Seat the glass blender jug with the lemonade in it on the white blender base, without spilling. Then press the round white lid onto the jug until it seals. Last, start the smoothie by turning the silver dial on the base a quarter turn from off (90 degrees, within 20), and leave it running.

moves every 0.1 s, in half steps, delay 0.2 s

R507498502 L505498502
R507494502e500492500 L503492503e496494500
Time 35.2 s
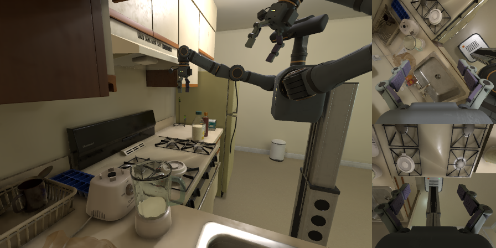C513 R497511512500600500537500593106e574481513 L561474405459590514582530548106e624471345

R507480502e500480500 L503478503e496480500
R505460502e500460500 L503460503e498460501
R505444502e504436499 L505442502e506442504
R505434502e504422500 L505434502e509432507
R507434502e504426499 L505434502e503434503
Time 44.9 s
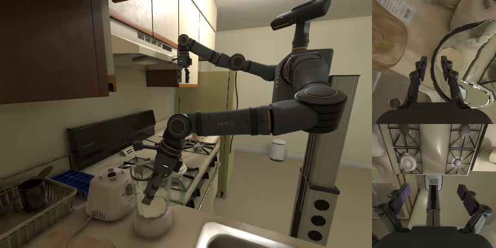C513 R497496512500600500537500593106e574466513 L474579364458591498489497599034e578513350

hold
hold
hold
hold
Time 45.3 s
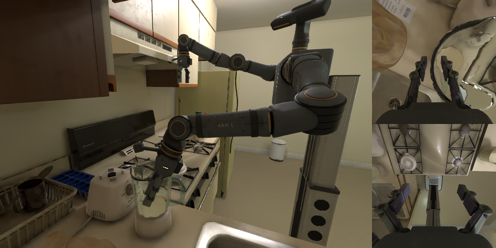C513 R497496512500600500537500593106e574466513 L474579364458591498489497599028e578513351

hold
hold
hold
L502484499
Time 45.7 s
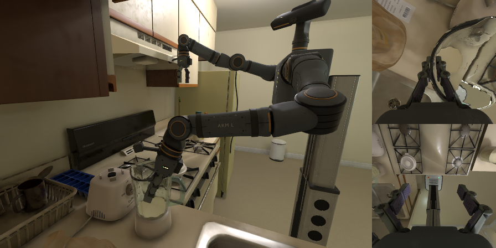C513 R497496513500600500537500593106e574466513 L474579364458591499490496599008e578513350

L500470500
L496448501
L491426506
L491406510
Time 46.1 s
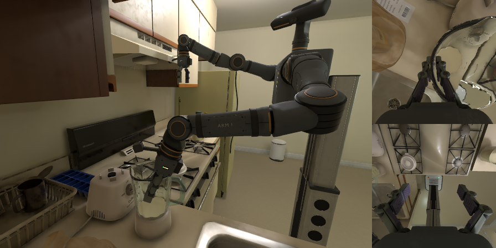C513 R497497512501600500537500593106e574466513 L474578363458591498489498599008e577512350

L491396510
L494384513
L494394511
L495414509
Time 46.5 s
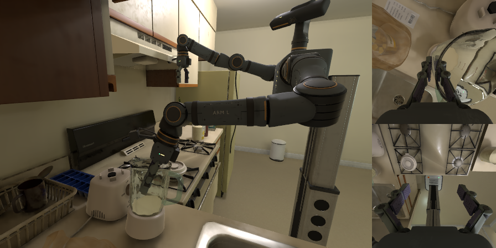C513 R496496512501600500537500593106e574466513 L471567364459591496489500599010e575504348

L496438506
L500460504
L503472503
hold
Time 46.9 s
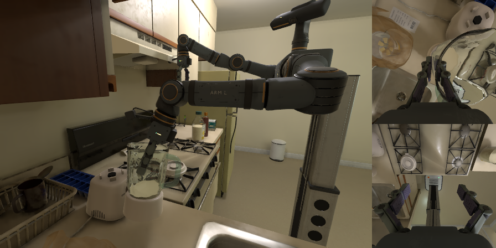C513 R496496513501600500537500593106e574467513 L469556365459591496489499599009e573501348

hold
L510484503505500502500
L510486503
L510486503507498502500
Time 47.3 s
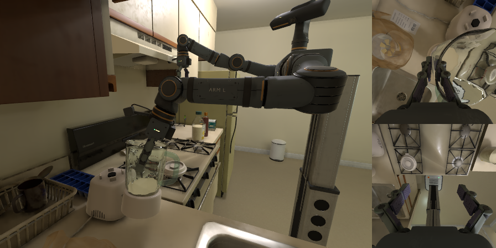C513 R496496512501600500537500593106e574467513 L469555365458591496489499599009e573500348

hold
hold
hold
hold
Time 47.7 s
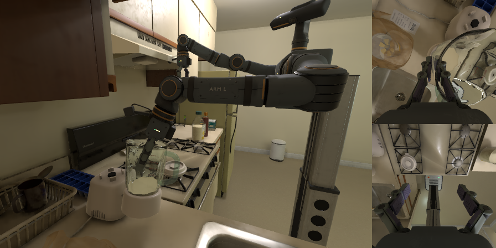C513 R496496512501600500537500593106e574467513 L469555365458591497489498599009e573499348

hold
L510486505
L511486506
hold
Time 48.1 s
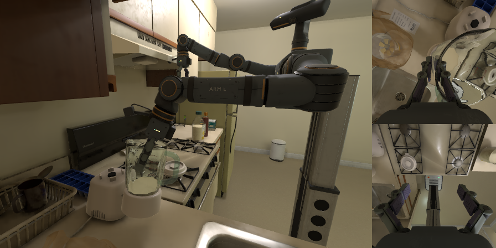C513 R496496512501600500537500593106e574467513 L469555365458591497488498599009e573499348

L510486505
hold
hold
L505472502505496502500
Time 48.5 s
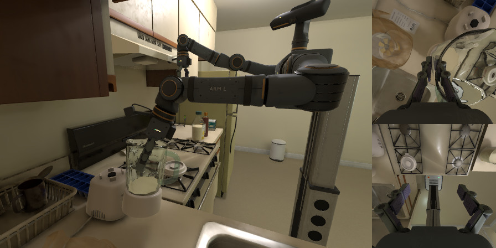C513 R496496512501600500537500593106e574467513 L469554365458591497488498599009e573499348

L501456502505490502500
L494432502505482502500
L487416505506474504500
L474402517507468506500
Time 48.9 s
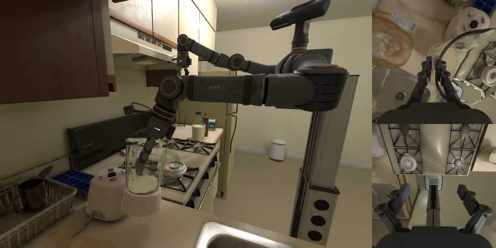C513 R496496512501600500537500593106e574467513 L468552365458591496486497599009e572501349

L462398534509464505500
L451408562511466506500
L444424587511470506500
L438442604512474508500
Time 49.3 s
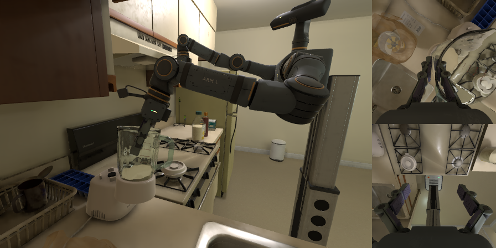C513 R496496512501600500537500593106e574467513 L464539366460591490469496595009e562512360

L435456612509474507500
L434470610509474507500
L434484606509474507500
L441498594509478507500
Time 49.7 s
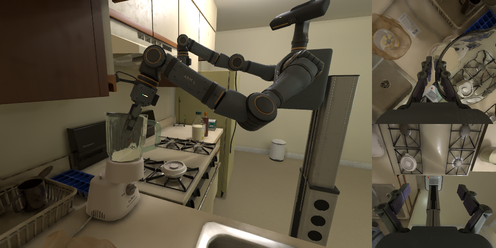C513 R496497512501600500537500593106e574467513 L454533378460591487456494589009e551517377

L448508581509482507500
L462510562509488505500
L475506544507492506500
L488498529
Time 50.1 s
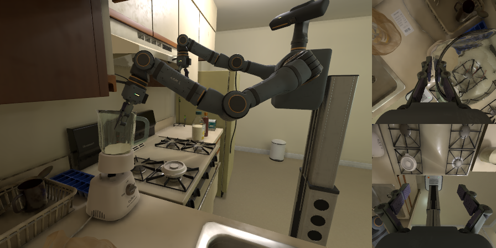C513 R496496513501600500537500593106e574467513 L442535394461590483443491582009e540515399

hold
hold
hold
L509484505
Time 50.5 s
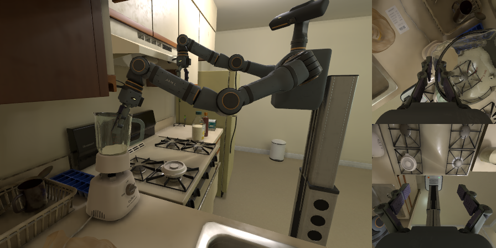C513 R496497512501600500537500593106e574467513 L439537398461590482441490580009e539513403

L509484505504500505500
hold
hold
L508490503502498506500
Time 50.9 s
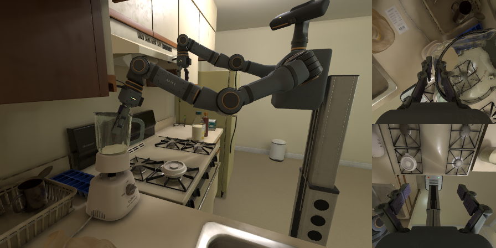C513 R496496512501600500537500593106e574467513 L439537398461590483441490580009e539513403

L507496502
L508504503
L510508503
L510508503
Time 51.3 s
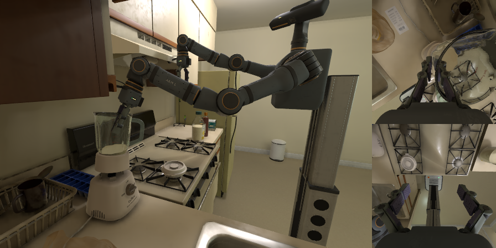C513 R496496512501600500537500593106e574467513 L439538398460590482440490580009e540514403

L507504502
L505496496
L505492490
L504488483
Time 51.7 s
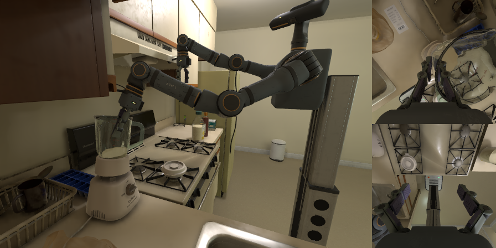C513 R496497512501600500537500593106e574467513 L439541398460590482440490580009e540515403

L503486481
L503486481
L502486482
L501486480504500505500
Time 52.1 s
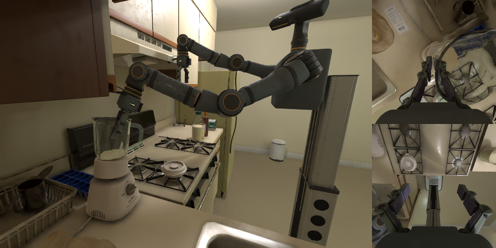C513 R496496512501600500537500593106e574467513 L438542396460590482440490580009e540514402

L500488478506498504500
L502490478510498503500
L503490475510498503500
L504490477512498502500
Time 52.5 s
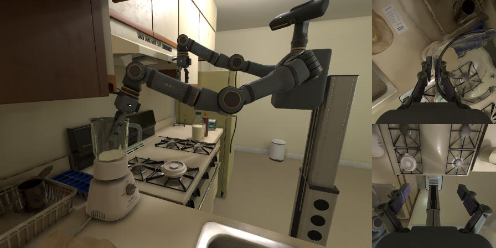C513 R496497513501600500537500593106e574467513 L437542393461591486441487580009e539511400

L503490480512498502500
L505490485512498502500
L506492489512498502500
L509494496
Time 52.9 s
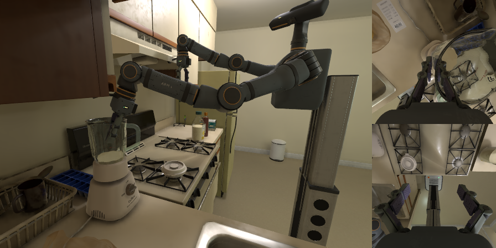C513 R496497512501600500537500593106e574466513 L436543390463593492441483579009e538509398

L510496505
L511498506
L509502507
L509500505
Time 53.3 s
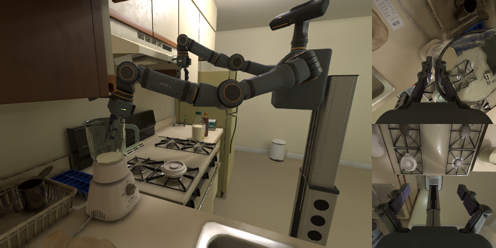C513 R496496512501600500537500593106e574466513 L436545389464593495440481578009e538507397

L510498503
L510496503
hold
hold
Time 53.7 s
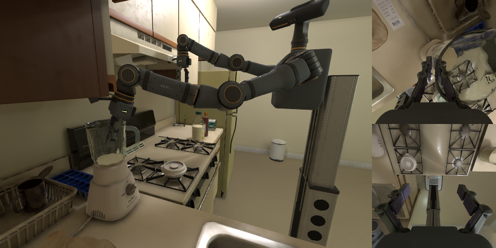C513 R496496512501600500537500593106e574467513 L436546389463593495440481578009e538508397

hold
hold
hold
L510486503503500503500
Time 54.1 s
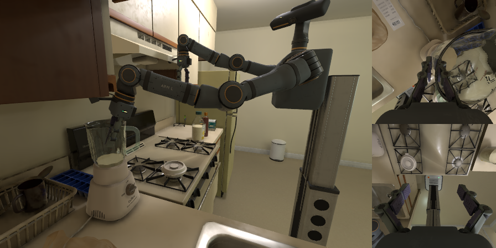C513 R496496513501600500537500593106e574467513 L436546389463593495440481578009e538508397

hold
hold
hold
L512486504504500505500
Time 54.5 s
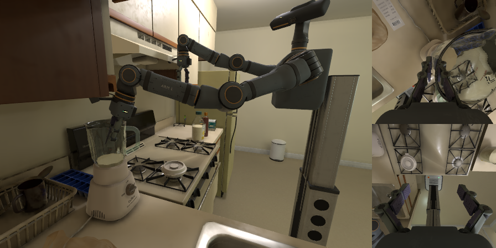C513 R496497512501600500537500593106e574467513 L436546389463593495440481578009e538509397

hold
hold
hold
L508486503
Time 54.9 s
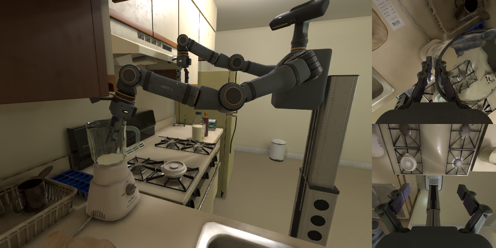C513 R496496512501600500537500593106e574467513 L437546389463593495440480578009e539510397

L512486504
hold
L512486502504500505500
hold
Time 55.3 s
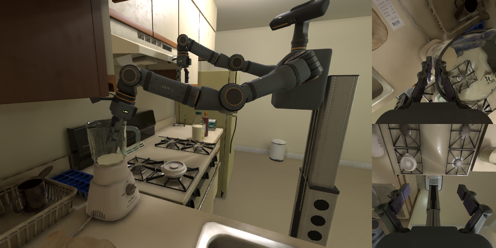C513 R496497512501600500537500593106e574467513 L437546389463593494440481578009e539510396

hold
L507494502500500500522
hold
hold
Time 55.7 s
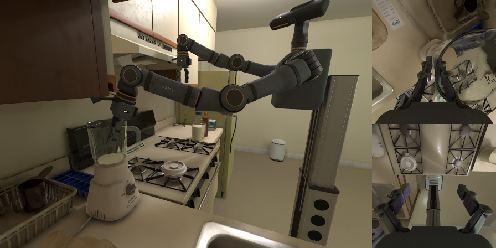C513 R496496512501600500537500593106e574467513 L437546389462592495440480578009e539510396

hold
hold
hold
L503498503500500500503
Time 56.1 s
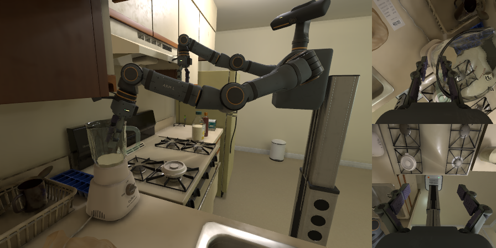C513 R497496513500600500537500593106e574466513 L437545389462592495440480578031e539510397

L507484508501500497500
L511466513501500497509
L520438518
L530414522499502498507
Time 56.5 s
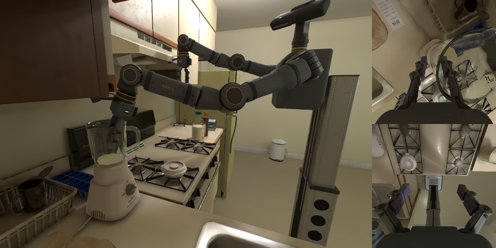C513 R496497512501600500537500593106e574466513 L437545390463593495440480578036e539509397

L544404530498506501500
L560406537496512501503
L580432550493524505500
L598462562492534507503
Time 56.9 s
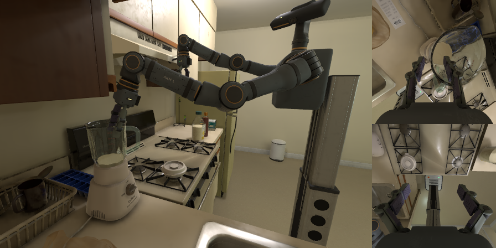C513 R497496513501600500537500593106e574466513 L441533393463593495442481579048e539510396

L609500573490540508500
L611530581490542506500
L607556585491538504500
L597574588490534502505
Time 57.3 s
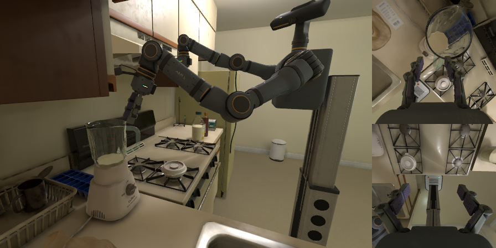C513 R497496512501600500537500593106e574466513 L455527403458591497456482588051e547522390

L587588588492530501500
L577596590492528501500
L568602589493526503500
L561604588493524503500
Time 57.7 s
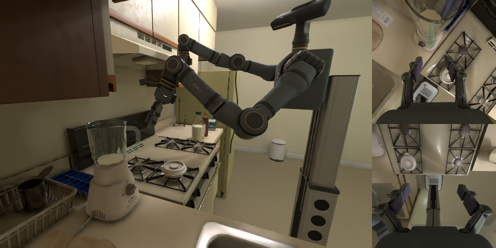C513 R497496512501600500537500593106e574466513 L469538416455589500473487596056e558534389

L556606588493524503500
L552606587493524505500
L548608589491522506500
L546608589491522506500
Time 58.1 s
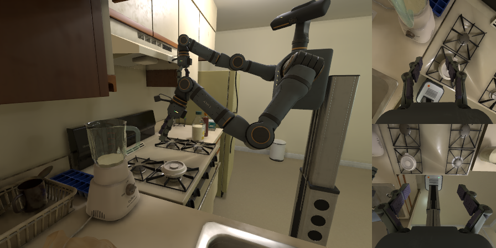C513 R497496512501600500537500593106e574466513 L478555430454589502487491599056e569546399

L542608591491520506500
L540608590491518506500
L536604585493516503500
L533594577494514502500
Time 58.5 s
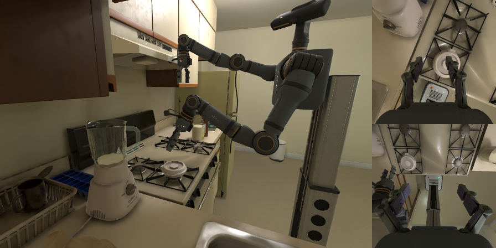C513 R497496512501600500537500593106e574466513 L483570442452588503497494600056e580553410

L527576563494512500500
L522556545
L515532526
hold
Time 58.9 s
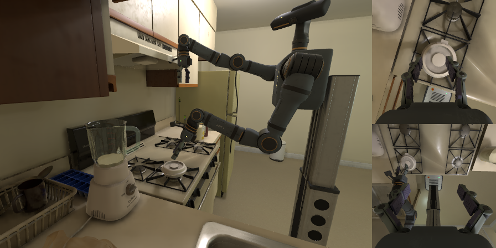C513 R497496513500600500537500593106e574466513 L488586454451587504505498600056e590555423

hold
hold
hold
hold
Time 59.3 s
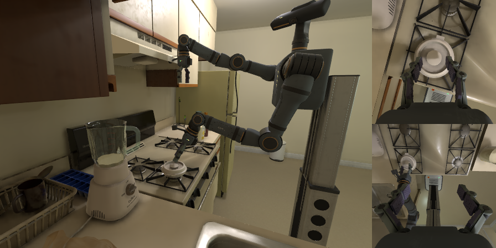C513 R497496513500600500537500593106e574466513 L490590458451587504507500600056e592555426

hold
L500498500
L497500497
hold
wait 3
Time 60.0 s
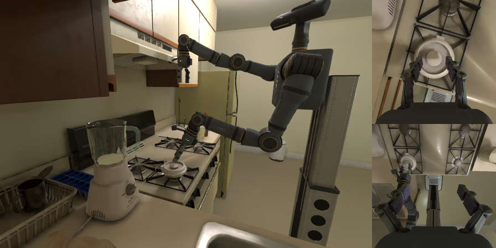C513 R497496513500600500537500593106e574466513 L489590457451587504507499600056e592555426

L498514501501502502500
L494530502499502503500
L490542502
L490544502
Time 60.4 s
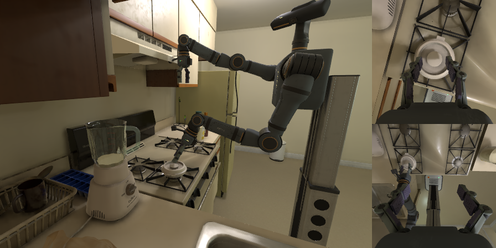C513 R497496513500600500537500593106e574466513 L488592457451587504507499600056e591555425

L490542502
L494538500501500502500
L496524501
L500512500
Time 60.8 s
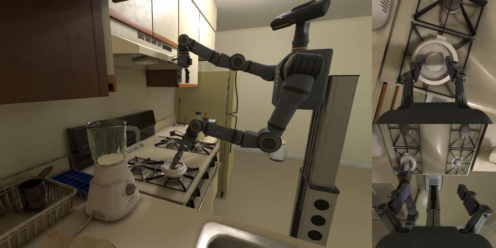C513 R497496513500600500537500593106e574466513 L486599458450587504508500600056e590555425

hold
L503500501500500500460
L503498501500500500460
L503498501500500500460
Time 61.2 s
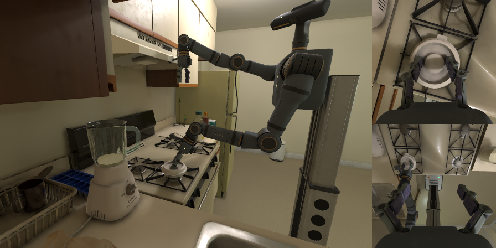C513 R497496513500600500537500593106e574466513 L486601457450587504508500600056e590555424

L503498501500500500460
L503498501500500500490
L503498501500500500490
L503498501500500500490
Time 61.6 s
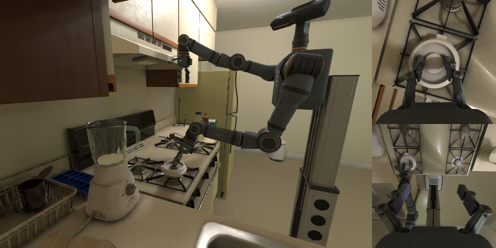C513 R497496513500600500537500593106e574466513 L486601458450587504508500600047e590555424

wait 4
L503480501
L502460499
L494428491500498500500
L485404484500496500500
L470386473500492500500
L458376465500488500500
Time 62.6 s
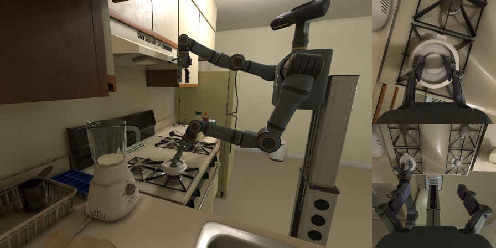C513 R497496513501600500537500593106e574466513 L485595457450587504507500600047e589555424

L452370459498486501500
L450368460498484501500
L449364462498484501500
L452362465500484500500
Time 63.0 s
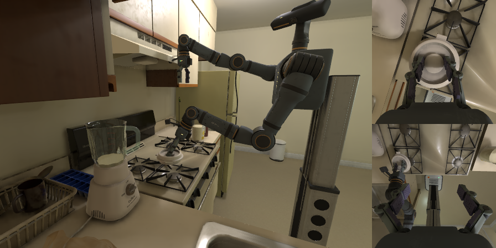C513 R497496513500600500537500593106e574466513 L480579453450587502502500600047e581553423

L453362467500486500500
L453362467501486502500
L451364463501486502500
L450366462501486502500
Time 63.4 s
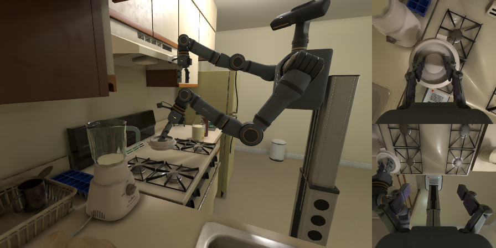C513 R497496513500600500537500593106e574466513 L472558447450587497494500600047e568546422

L447368454498486501500
L446372450498484501500
L441376444498484501500
L438384436499484503500
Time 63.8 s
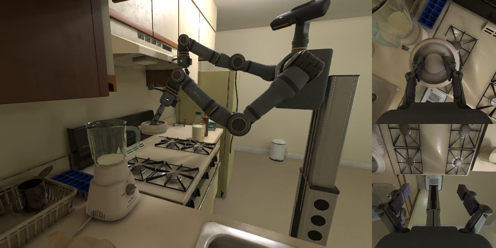C513 R497496512500600500537500593106e574466513 L462535440451587493486500599047e551532420

L432396426501484502500
L426410417501484502500
L419434405501484502500
L416460398499486503500
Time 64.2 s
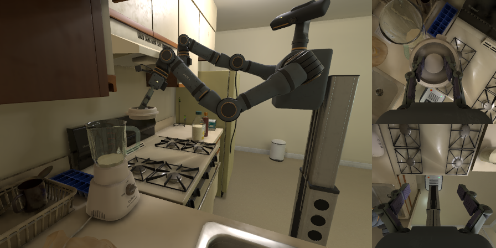C513 R497496513500600500537500593106e574466513 L453520431451587489478500598047e543521419

L418490397499488503500
L424512401500490504500
L436526415
L452532433500496504500
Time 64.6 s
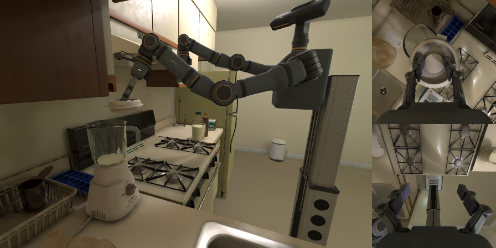C513 R497496512500600500537500593106e574467513 L439512416453587486471500596047e536505414

L470536456499498503500
L486536475
L496528491
hold
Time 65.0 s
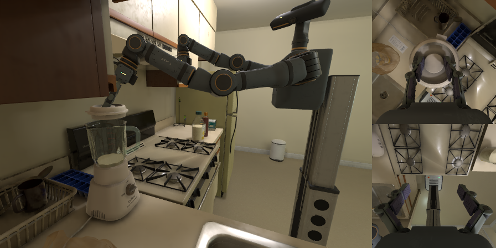C513 R496496512500600500537500593106e574467513 L430517404453587484468499595047e534497410

L504506500
hold
hold
hold
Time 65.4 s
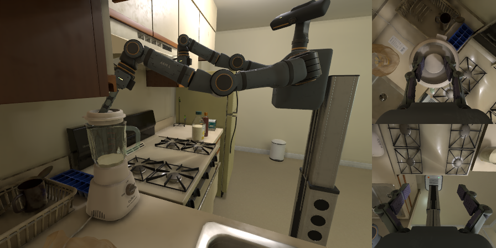C513 R497496513500600500537500593106e574466513 L429521402452586484467500595047e534498409

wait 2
L510496503
hold
L510496503
hold
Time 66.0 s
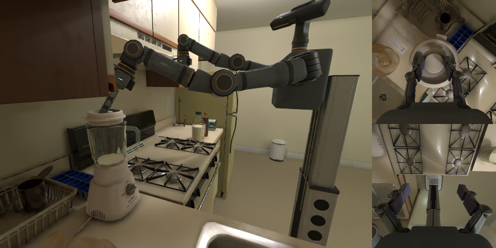C513 R497496512500600500537500593106e574466513 L429521402452586484467500595047e534498409

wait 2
L507500502
L506506500500498500500
L506510500
L506512500
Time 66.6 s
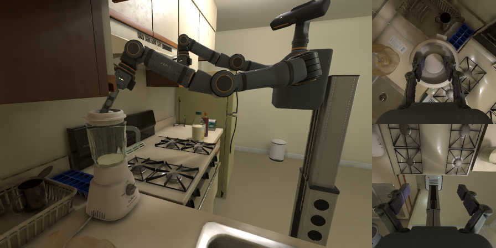C513 R497496512500600500537500593106e574466513 L429521403452586484467500595047e534499409

L507512502
L507512502
L507512502
L507512502
